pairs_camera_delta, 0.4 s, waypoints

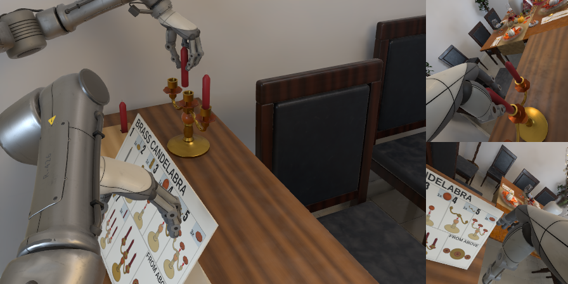R -128 133 758, -2 85 53, 97 -12 22, 104, tips 9 -10 133, 25 112 135, 7 113 135, -11 113 131. L -80 -218 1351, 2 87 50, -95 -14 28, 13, tips 16 -35 134, 26 -65 135, 7 -65 135, -11 -47 60. Base. Camera 806, 2 -85 -53

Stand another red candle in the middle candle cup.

R: position x=-1 y=-1 z=+0 | L: position x=+4 y=+10 z=+4 rotation rx=+0.1 ry=+0.0 rz=-0.6 grip=-13 thumb thumb_x=+0 thumb_y=-10 thumb_z=-3 index index_x=-1 index_y=+6 index_z=-1 middle middle_x=+0 middle_y=+4 middle_z=-2 ring ring_x=+0 ring_y=+0 ring_z=+0 | base forward=+0 left=+0 turn_left=+0.0
